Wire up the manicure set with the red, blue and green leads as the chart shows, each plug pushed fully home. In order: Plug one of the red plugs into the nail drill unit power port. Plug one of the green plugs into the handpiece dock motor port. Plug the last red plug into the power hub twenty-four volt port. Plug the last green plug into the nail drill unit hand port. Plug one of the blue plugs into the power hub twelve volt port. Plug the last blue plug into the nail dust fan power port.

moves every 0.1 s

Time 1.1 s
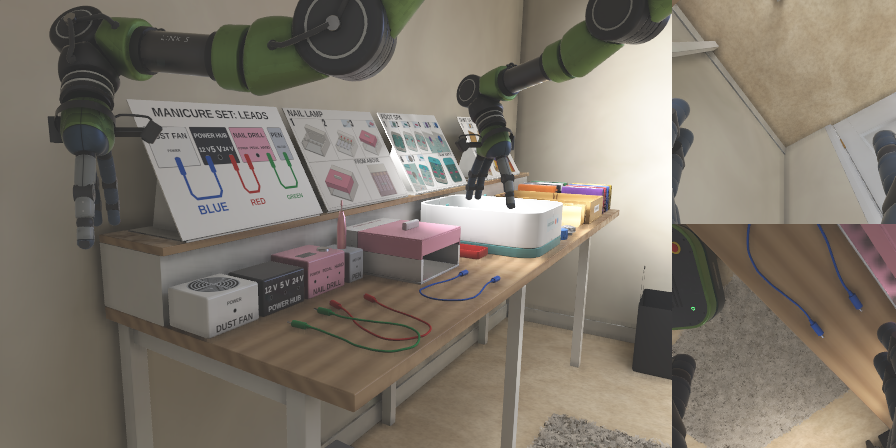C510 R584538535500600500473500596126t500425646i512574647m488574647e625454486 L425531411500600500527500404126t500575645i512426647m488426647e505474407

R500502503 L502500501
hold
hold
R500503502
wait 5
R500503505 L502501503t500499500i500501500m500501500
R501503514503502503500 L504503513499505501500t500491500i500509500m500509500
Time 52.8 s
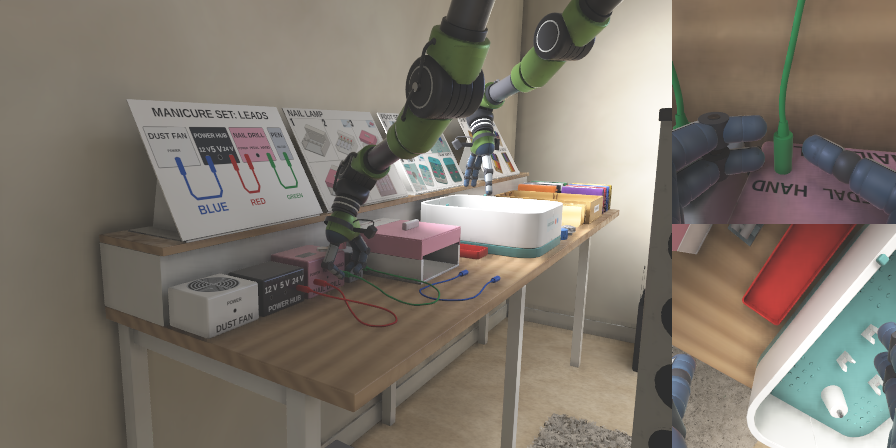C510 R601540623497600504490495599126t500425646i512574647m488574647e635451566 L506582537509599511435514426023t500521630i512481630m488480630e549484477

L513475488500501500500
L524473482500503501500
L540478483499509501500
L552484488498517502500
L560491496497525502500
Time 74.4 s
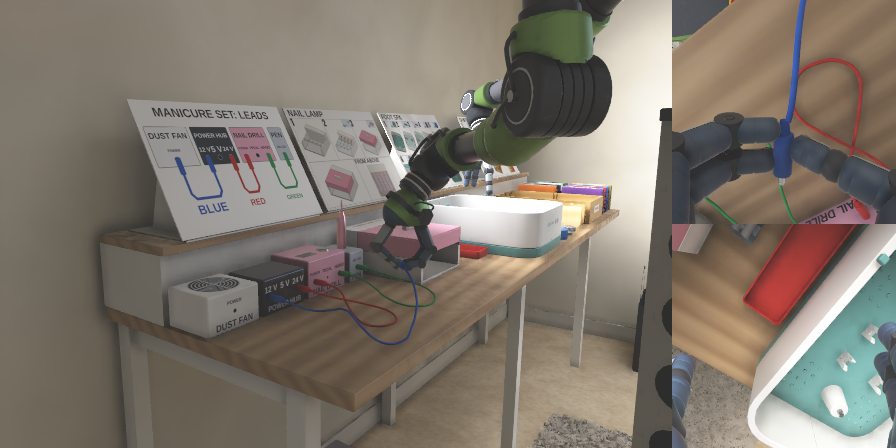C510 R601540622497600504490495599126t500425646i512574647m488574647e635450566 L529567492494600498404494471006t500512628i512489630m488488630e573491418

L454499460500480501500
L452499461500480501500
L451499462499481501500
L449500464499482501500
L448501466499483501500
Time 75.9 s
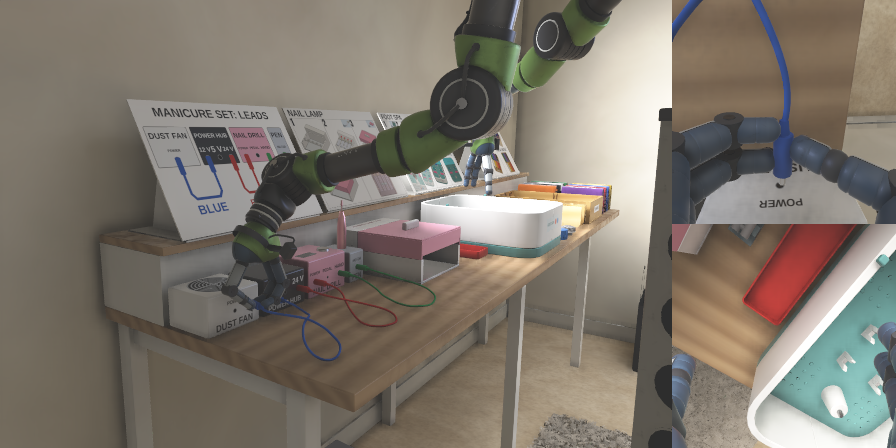C510 R601540622497600504490495599126t500425646i512574647m488574647e635451566 L464580468497600495433494426006t500512628i512489629m488488630e553492447

L493515508500500501500
L496509505
L498504503t500494497i500506497m500506497
Lt500494498
hold
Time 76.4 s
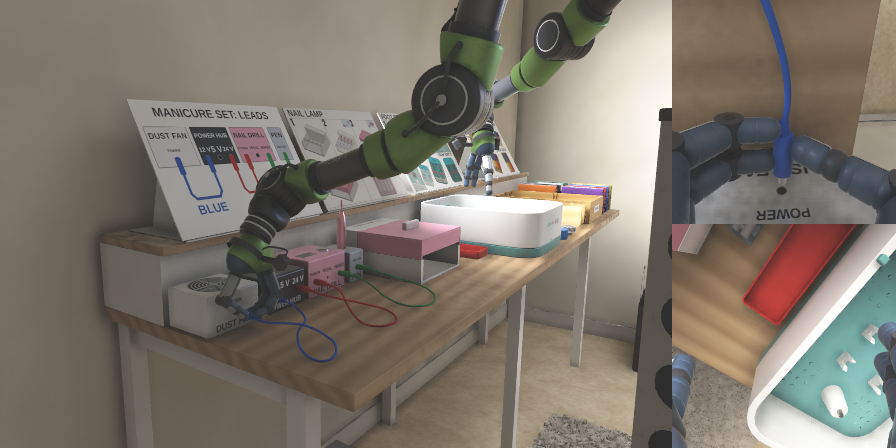C510 R601540622497600504490495599126t500425646i512574647m488574647e635451566 L461584470496600494433493426007t500512629i512489630m488488630e548491450

hold
L501499501498497498500
L501498502496494495500
L499498503496495495500
L499499503
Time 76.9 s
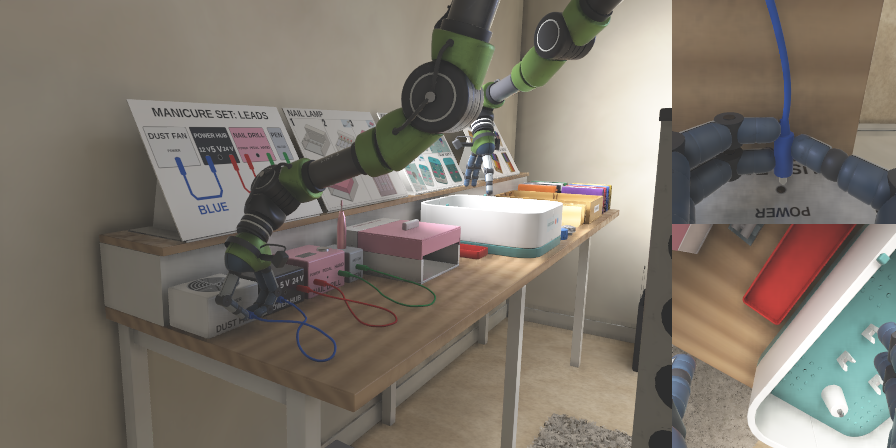C510 R601540622497600504490495599126t500425646i512574647m488574647e635451566 L461584471500600491437493423007t500513629i512489630m488488630e543489453

L498499502
L498498503
L498498502
L498497503
L498497503
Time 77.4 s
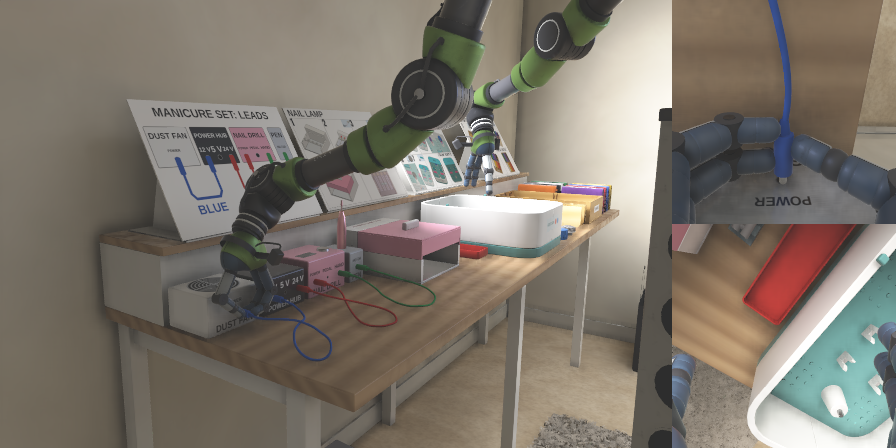C510 R601540622497600504490495599126t500425646i512574647m488574647e635451566 L460584472502600490437494423007t500513629i512489630m488488630e541488455

L497497504t500492495
L496497504t500491494i500507496m500508496
L495497504t500490494i500508496
L494496505m500509495
L494496505t500490494
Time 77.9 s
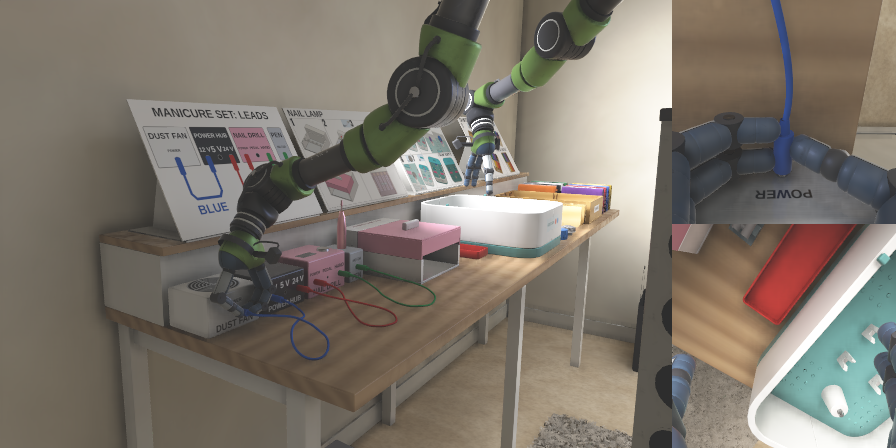C510 R601540622497600504490495599126t500425646i512574647m488574647e635451566 L459583473502599490437494423006t500512629i512489630m488488630e539488456

L493496506
L492496506
L492497506
L493497506
L494498505
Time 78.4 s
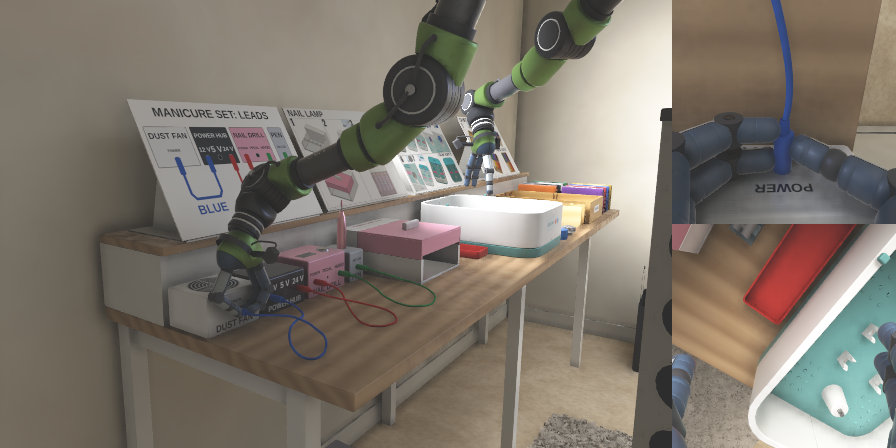C510 R601540622497600504490495599126t500425646i512574647m488574647e635450566 L458583473502599490436494423006t500512629i512489630m488488630e538487457

L495498505
L498499503
L501499500
L502499499
L503500499
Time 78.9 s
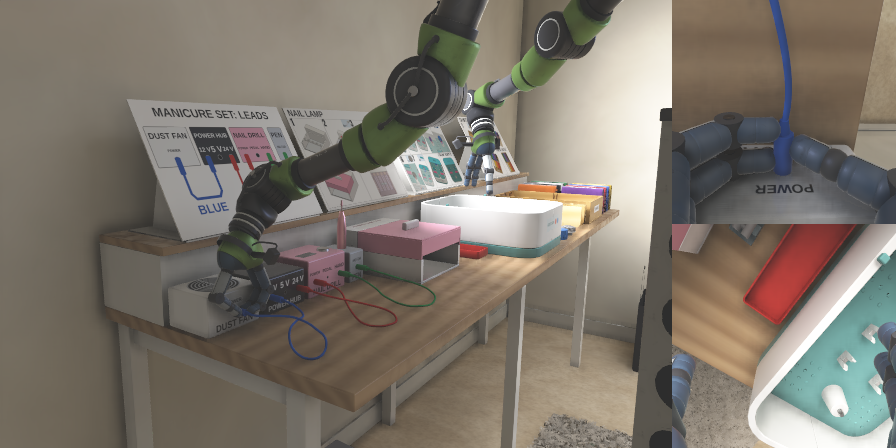C510 R601540622497600504490495599126t500425646i512574647m488574647e635450566 L458584473501600491436494423006t500512629i512489630m488488630e539488456

L503500499
L503499499
hold
hold
L503499499499499500500
hold
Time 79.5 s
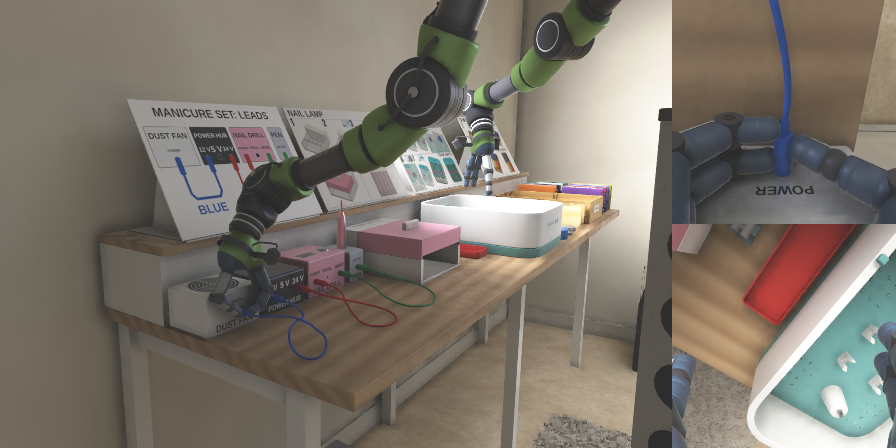C510 R601540623497600504490495599126t500425646i512574647m488574647e635451566 L458584473501600491437493423006t500512629i512489630m488488630e539488456

hold
Lt500493496i500507497m500507497
Lt500497499i500502499m500503499
Lt500501500i500499500m500499500
Lt500502500i500498500m500498500
Lt500503500i500496500m500497500
Lt500504500i500495500m500496500
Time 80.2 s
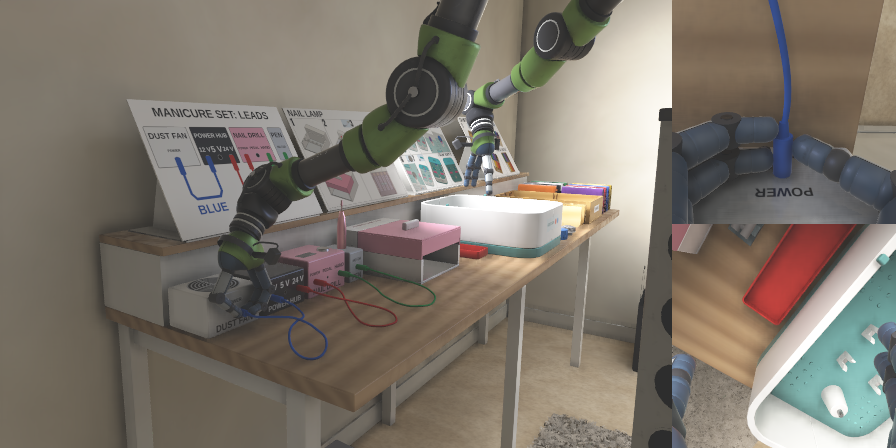C510 R601540622497600504490495599126t500425646i512574647m488574647e635451566 L458584473502600490437493423011t500514629i512487630m488486631e539488456

Lt500506500i500494500m500494500
Lm500496500
hold
hold
L502498500i500499501
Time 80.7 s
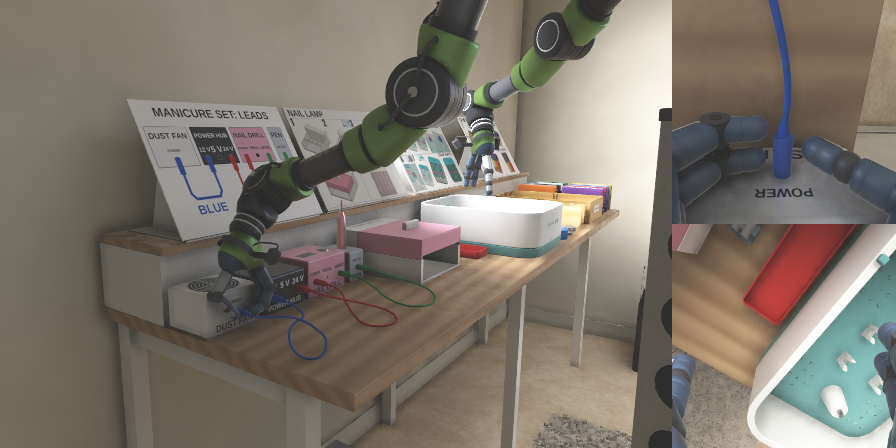C510 R601540622497600504490495599126t500425646i512574647m488574647e635451566 L458584473502599490437493422022t500520629i512481630m488481631e539488456

L502491500
L503483500
L505473499
L509466496
L516462490
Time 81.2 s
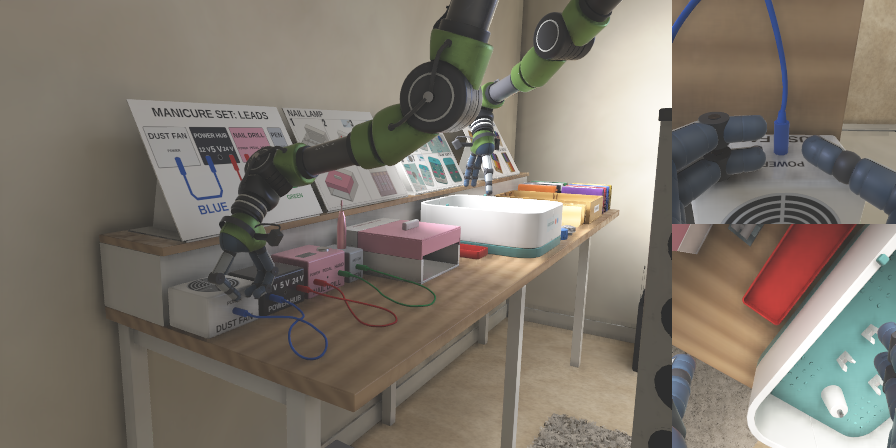C510 R601540623497600504490495599126t500425646i512574647m488574647e635451566 L460574472501600490437493422022t500520629i512481631m488481631e544490453

L524461483
L531463477
L534467475
L533472476
L530477478
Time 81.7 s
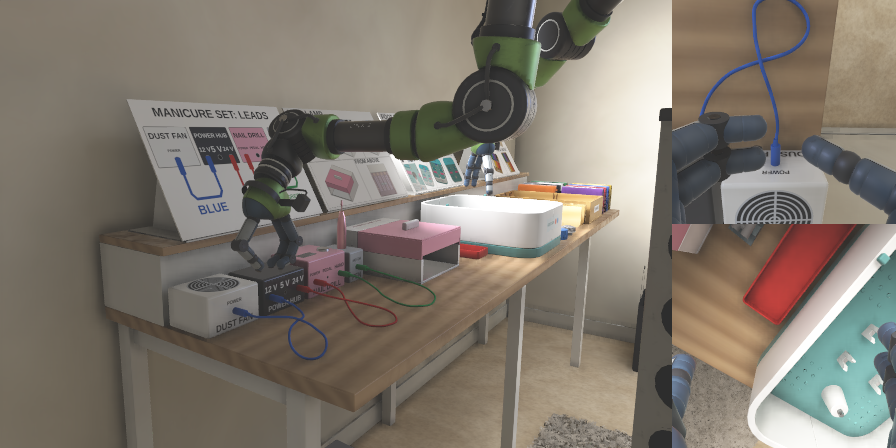C510 R601540622497600504490495599126t500425646i512574647m488574647e635451566 L472558462501600490437493422022t500520629i512481631m488481631e561493443

L524481483
L519486487
L512491492
hold
hold
